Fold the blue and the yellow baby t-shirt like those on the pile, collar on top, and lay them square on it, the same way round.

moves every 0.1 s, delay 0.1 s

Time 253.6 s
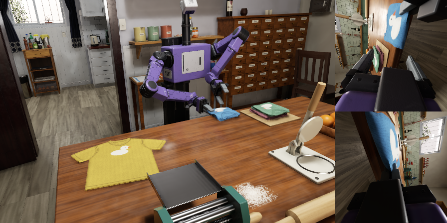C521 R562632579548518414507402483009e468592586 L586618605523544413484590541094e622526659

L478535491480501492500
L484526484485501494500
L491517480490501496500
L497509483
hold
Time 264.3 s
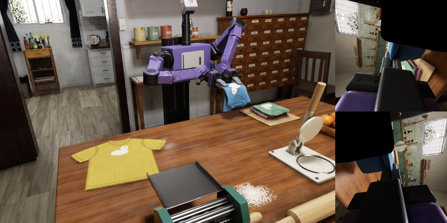C521 R578589563548525416509403476009e474573579 L600589572523525406491597524009e618511668

R526490486 L526490486
R529490486 L528491486
R530491486 L530492486
R530494487501499501500 L530494486
R531496487 L530496487
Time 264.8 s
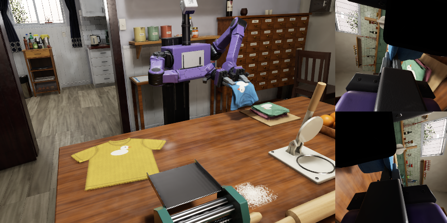C521 R588586558548525416509403476009e482573578 L610586567524526406490597524009e621511670

R531497487 L531497487
R531498487500500500500 L531498488
R532498488 L533498488
R532499489 L533499489
R533498490 L533498489
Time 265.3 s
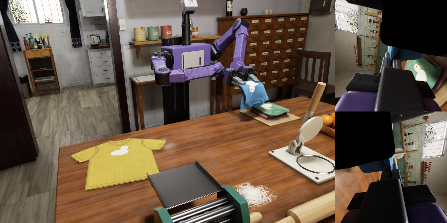C521 R599585552548526416510404476009e492573579 L621585561524526406490597524009e626513672

R532498490 L533499489
R533498490 L532499490e524518506
R533499490 L532500490e536529512
R533500491 L533499490e545539517
R534500492 L535500491e545544519
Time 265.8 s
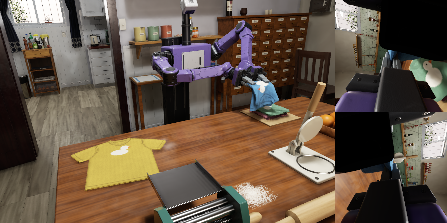C521 R612584548548526416510404476009e503573581 L633584557524526406490597524009e633518673

R534500492 L536499492e541546519
R535500493 L537500493e534545517
R536502493 L538501494e529545516
R537503494 L539503494e523543513
R534505495 L536506495e518539511
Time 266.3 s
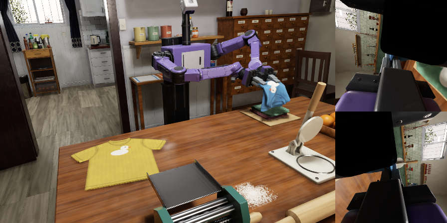C521 R625585545548526416510404476009e515573586 L646584553524526406490597524009e647535679

R530507496 L531508496e514537508
R522512496 L523512497e511536506
R515516497 L516515497e509538505
R509518498 L509518498e507538504
R505518498 L506517498e505535504
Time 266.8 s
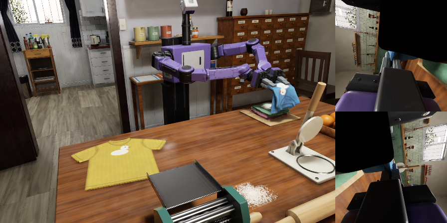C521 R636588542548526416510404476009e526574593 L657588551524526406490597524009e653549682

L503513499
R500507499
hold
hold
hold
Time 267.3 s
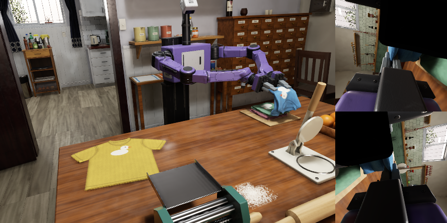C521 R637592542548526416510404476009e527576594 L659592551524526406490597524009e654558683

hold
hold
hold
R500496500 L499496500
R500493500 L500493500
R501489499499500499500 L500489499499500500500
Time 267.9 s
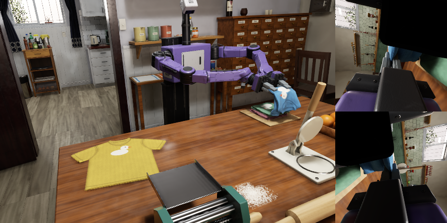C521 R637592542548526416510404476009e527576594 L659592551524526406490597524009e654558683

R502488498 L502488499
R503490496498500499500 L503490497498500499500
R504494495498500499500 L504494495
R504500494498500499500e503499503 L502500493498500499500e499518497
R504506496498500499500e502505504 L503507495498500499500e498529500
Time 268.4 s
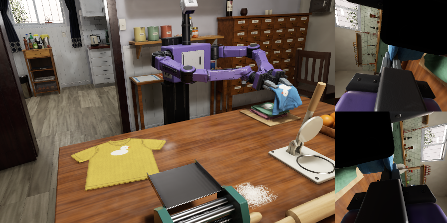C521 R638589541548524416509403477009e528574595 L659589550524524406491597522009e654556683

R502510498 L502511498e500535502
R500512501 L502512502e500529505
R498510505 L500510506500500500500e501521506
R496509508501500500500 L497508509
R494507511 L495506511
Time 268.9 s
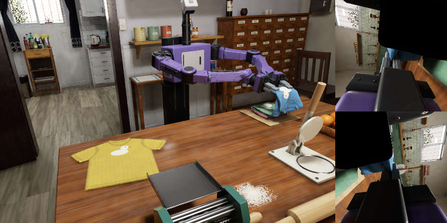C521 R638592541548523415509403479009e528576596 L660592549524523406491597521009e654566683

R494505513 L494504513501500500500
R495503512 L495502512
R496501511 L495502511
R497500507
L498501504
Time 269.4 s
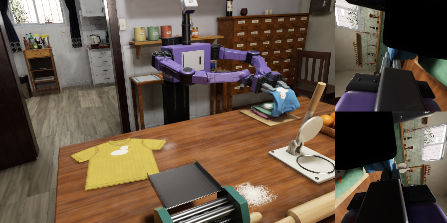C521 R637594545548523416509403478009e526577594 L658594554524523406491597522009e656568687

hold
hold
hold
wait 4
R498500502 L499499502
R497500505501500501500 L498499505501500501500
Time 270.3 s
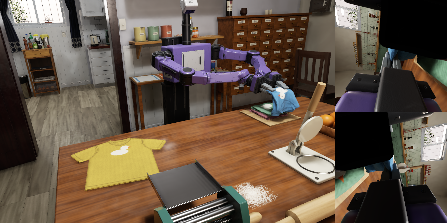C521 R636594545548524416509403478009e526577594 L658594554524524406491597522009e656568688

R495500508 L497500508
R495500511 L495500511502500501500
R493500513502500501500 L494501514
R493501515 L493501515502500501500
R492502516502500501500 L493502516
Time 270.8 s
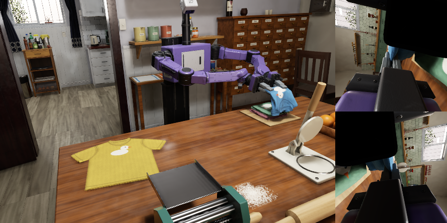C521 R635594549548525416510403476009e525577593 L656594558524525406490597524009e657567691

R492504517 L492504517
R493505517502500501500 L493506517501500501500
R493507516 L493507517502500501500
R493509515502500501500 L493508515
R493510515502500501500 L493510515502500501500
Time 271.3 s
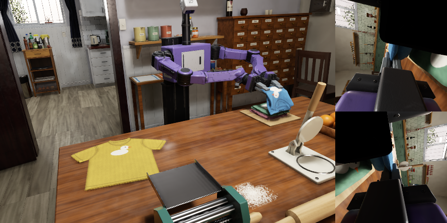C521 R632596555548528417511404474009e523577592 L654596564524527407489596525009e658567696

R494511515502500501500 L494511514502500501500
R494511514502500501500 L494512514503500501500
R495512514502500501500 L494512514
R494513513502500501500 L494513513503500501500
R495514512503500501500 L495514512
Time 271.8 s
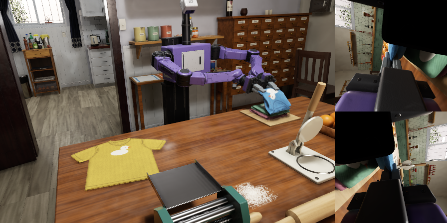C521 R630600561548530417512405472009e521578591 L652600569523530408488595528009e659568700

R495514511 L495514511502500501500
R495514510503500501500 L495514510502500501500
R496513509 L496513509502500501500
R496511507502500501500 L497511507502500501500
R497509505 L498509506
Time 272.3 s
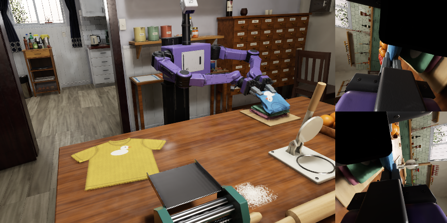C521 R628605565547533418513406469009e521580591 L650605573523533409487594531009e660569702

R498506503
hold
hold
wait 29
R500502502 L499502501
R499504503 L499504503501500500500
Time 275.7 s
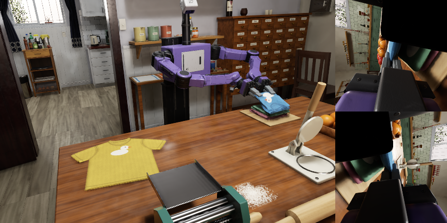C521 R628607566547534419513406468009e520581592 L650607575523534409487594532009e660569703

R499507506501500500500 L498507505
R498509507 L497509507
R497511509501501501500 L497512508502500500500e500507506
R497513510501501501500 L497513510e500509509
R497514510502501501500 L497513510502500501500e499512509
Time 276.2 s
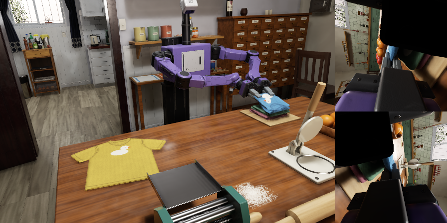C521 R627610568547535419513406467009e520582592 L649610576523535409487594533009e660570704

R497513509502500501500 L497513509e499512509
R498511508 L497511508e498512507
R498509506 L498509506501501500500e499508507
Le499506504
R499503502 L499503502501500500500
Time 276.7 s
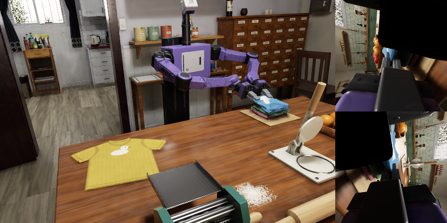C521 R626614571546537419514407466009e521584593 L648614580522537410486593534009e659575707

hold
hold
hold
hold
hold
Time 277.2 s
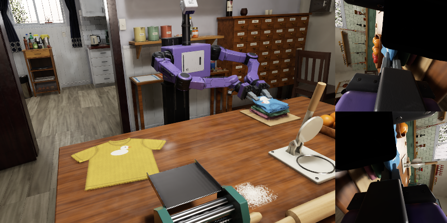C521 R626615571546537419514407465009e521585593 L648615580523537410486593535009e659575708

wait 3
R500500499501500500519 L500499499500500500518
R501499498 L501499498
hold
R500499499500500500500
hold
R499500501 L499499501
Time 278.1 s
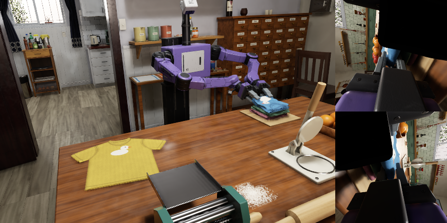C521 R626615571546538420514408465028e521585593 L648615580523538410486593535027e659575707

R497500506 L497500506
R494501513501500500500 L494500513501500501500
R490500522503500501500 L491500523502500502500
R487499529504500501500 L488499530503500502500
R485497533504500502500 L486497534504501502500
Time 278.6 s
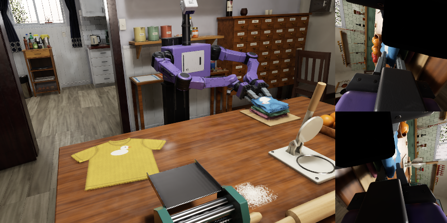C521 R625615574546538420514408464028e520584592 L647615582522538410486592536027e659575710

R485496535504500502500 L485496535504501502500
R487496531 L486496531
R489496525503500501500 L489496525503500501500
R493497516 L492497516
hold
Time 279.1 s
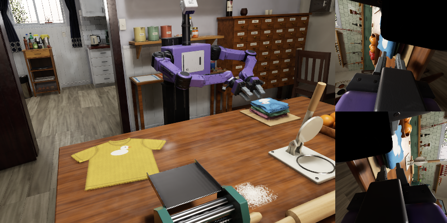C521 R620613587546543422516410460028e520582592 L642613596521543412484590540027e660571719

hold
hold
hold
R497497500502499502508 L502496502502498502508
R494493501504497504500 L504492504504496503500
R490487501507494506500 L506485506507494506500
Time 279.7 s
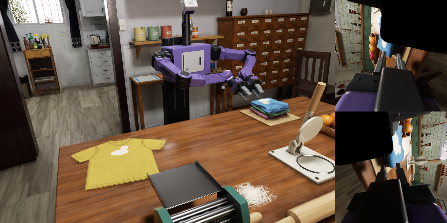C521 R619613588546544423516410459036e520582592 L641613597521544413483590541035e660570721

R487482502509492509500 L507480509510491508500
R484479503512490511500 L508477511513489511500
R482478504513489512500 L507476513516488512500
R481480506514488513500 L507478512517487513500
R481482507513487514500 L505481512516486514500
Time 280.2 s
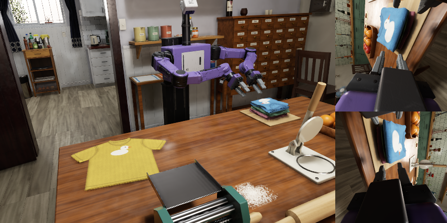C521 R615607589547558434530419450036e514579587 L644606600525557422469581549035e661566721

R481485507511486515500 L504485510514485515500
R482488508508485515500 L503488510511483516500e501494487
R482490508505485515500 L503490509508482517500e501495489
R482491509504485515500 L503492508507482517500
R482492509504485515500 L502492507506481517500
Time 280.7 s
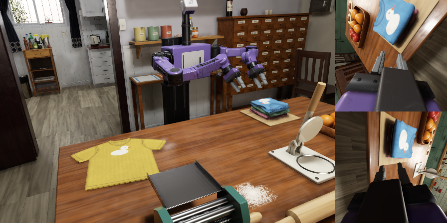C521 R608602592545575451553433448036e508574583 L646600604526574438445564553035e661561716

R482493509504485516500 L502493507506481517500
R483494509504484516500 L502494506506481517500
R483495510504484516500 L501495506506482517500
R484496511504485515500 L502495506506482517500
R485496512503485515500 L502496506506481517500
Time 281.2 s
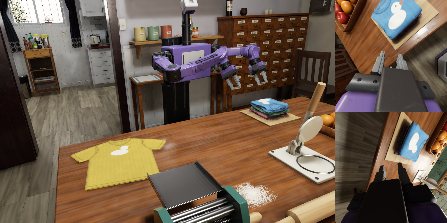C521 R602599595539584462573447456036e506569581 L647598606523583450423547543035e661559713

R486497513503485515500 L502497505506481517500
R486498514503484515500 L502498505506481517500
R487499515503482514500 L502499504506480515500
R487500515502479512500 L503499504506478512500e499495488
R487500516502477511500 L503500504506477510500e499496488
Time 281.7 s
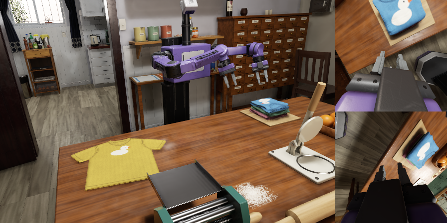C521 R596598600527593474590467473036e506563581 L648597609513592462405523522035e661556710

R487501517501476510500 L503500504506477509500e499496489
R487501518502476509500 L503500505506477509500e499495490
R487501518501476509500 L503501505506477508500e499494491
R487501518502476509500 L503501504506477508500e499495491
R486501518501476509500 L503501504506476508500
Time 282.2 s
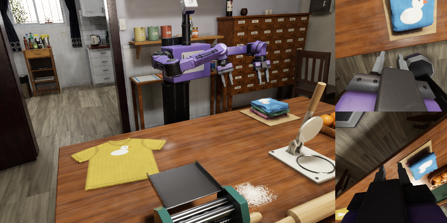C521 R592598606521596483598478498036e505561581 L649597610511596473401511497035e661554706

R486501518502476509500 L503502503506476509500
R487502517501476509500 L503502503506476509500
R488502517501475509500 L502502502505477509500
R489502516501475509500 L502501502505477508500
R489502516501475508500e505497502 L501502501505477507500
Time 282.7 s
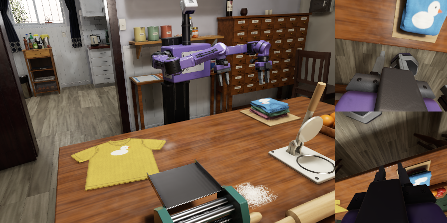C521 R586599614513599491594490532036e506558581 L650598611506599484407500464035e660552702

R490502515501475507500e503498501 L501502501505476505500
R491502514501475505500 L500502500504476504500e498496492
R492502514501475504500 L499503500503475503500
R493502514501475504500 L500503500503475502500
R494502515501474503500 L499503500503475502500
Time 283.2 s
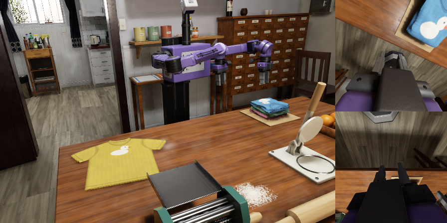C521 R583600619507600495579497561036e507557581 L650598612503600491422497437035e659550699

R494502515501474503500 L499503500503475502500
R495503514501474503500 L500504500503475502500e498496493
R496503514501474503500 L500504500503475502500e498497494
R497503514501475503500 L499505500503476502500e499500495
R498503513501476503500 L499505499502477502500e498497493
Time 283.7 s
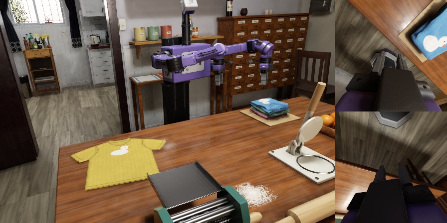C521 R581600625504600498555499584036e508555582 L650600612502600496447498415035e658548697

R498502512500478503500 L499504499502479502500e498496494
R498502510500481502500 L499504499502482502500e498496495
R499501507500485502500 L499503500502486501500e499498497
R499501504
hold
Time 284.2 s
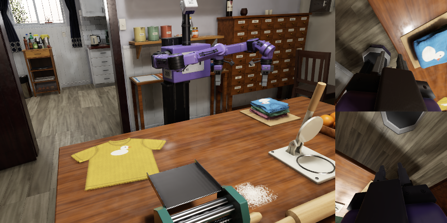C521 R580601629501600499529500596036e510554583 L650601611500600500471500404035e657547695

L500500500
R500500501
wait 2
R500500500
B500500495
B500500487
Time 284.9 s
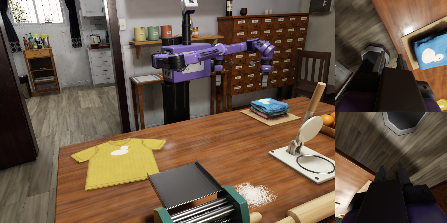C521 R580602630500600500525500597036e511553583 L650602611500600500474500403035e657547695

B500500477
R499500499 L499500499 B500500467
B500500458
L499500499 B500500449
B500500442
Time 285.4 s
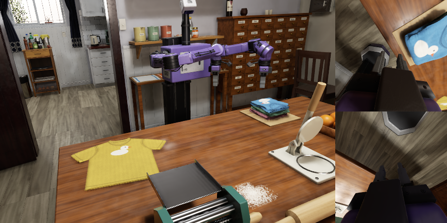C521 R574602625500600500534500594036e501553585 L642602601500600500466500406035e657547683

R499500500 L499500499 B500500434
B500500428
L498499499 B500500423
B500500419
R499500500 B500500415
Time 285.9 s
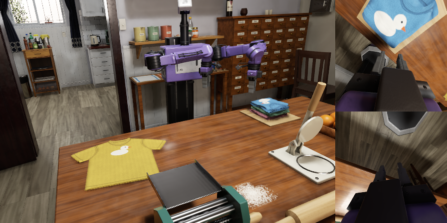C521 R556602616500600500555500584036e476553594 L616602576500600500445500416035e650547653

B500500413
B500500412
B500500412
B500500413
B500500416
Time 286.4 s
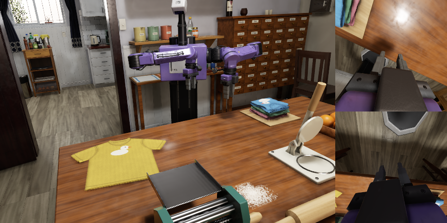C521 R530602611500600500577500563036e447553614 L576602555500600500423501437035e631546618

B500500419
B500500423
B500500429
B500500436
L501500500 B500500443
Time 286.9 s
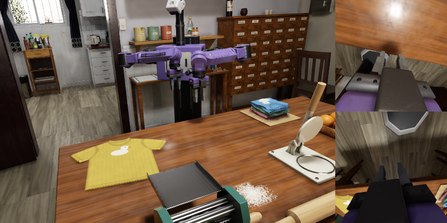C521 R506602613500600500592500540036e427553639 L535602547501600500408501461035e605546592

B500500451
B500500460
R501499500 L501500500 B500500469
L502500500 B500500478
B500500488
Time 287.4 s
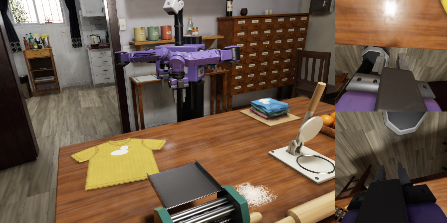C521 R493602618500600500597500524036e419553656 L510602548501600500403501476035e587546581

R501500500 L502500500 B502500496
B507500500
B514500501
B523500501
R499501498 B531500500
